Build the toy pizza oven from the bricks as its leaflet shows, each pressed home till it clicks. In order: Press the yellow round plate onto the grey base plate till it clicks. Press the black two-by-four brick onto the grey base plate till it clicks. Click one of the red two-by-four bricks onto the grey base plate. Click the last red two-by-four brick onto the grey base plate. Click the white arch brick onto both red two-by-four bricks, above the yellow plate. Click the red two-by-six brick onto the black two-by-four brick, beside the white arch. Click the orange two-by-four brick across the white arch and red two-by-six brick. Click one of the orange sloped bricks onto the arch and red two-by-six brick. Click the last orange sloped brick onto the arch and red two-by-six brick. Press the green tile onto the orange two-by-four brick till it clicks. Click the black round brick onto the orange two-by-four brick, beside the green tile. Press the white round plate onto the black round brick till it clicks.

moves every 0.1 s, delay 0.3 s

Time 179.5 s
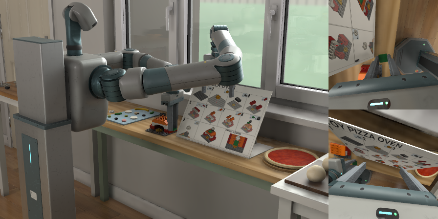C515 R559617729500600500580500440128e556573648 L509660746500600500446500416031e454588812

L474492553500508501500
L479506542500506501500
L485516529500505500500
L491516515
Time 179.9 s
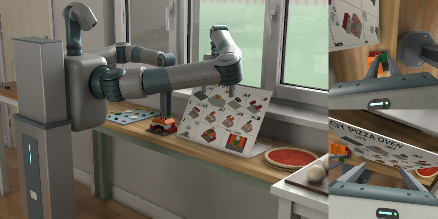C515 R559617729500600500580500440128e556573648 L501650762501600500439500421031e443582825

L496510506
hold
hold
hold
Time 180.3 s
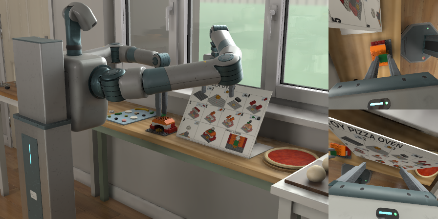C515 R559617729500600500580500440128e556573648 L496654774500600499434500425031e434585833

L499502499
L499505499
L499506499
L499506500
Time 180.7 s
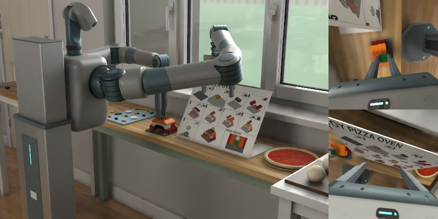C515 R559617729500600500580500440128e556573648 L496655774500600499434500425031e434585833

L499505500
L499505500
hold
hold
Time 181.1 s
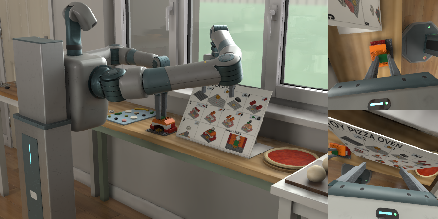C515 R559617729500600500580500440128e556573648 L496657774500600499434500425031e434587833

hold
L499503500500500500510
L499503500500500500508
hold
hold
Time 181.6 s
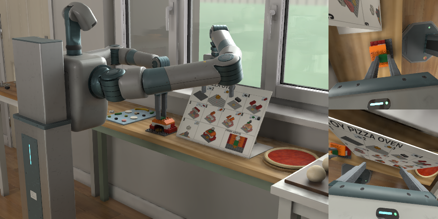C515 R559617729500600500580500440128e556573648 L496657774500600500434500425031e434587833

L498497499
L498487499
L498483499
hold
L498495500500500500474
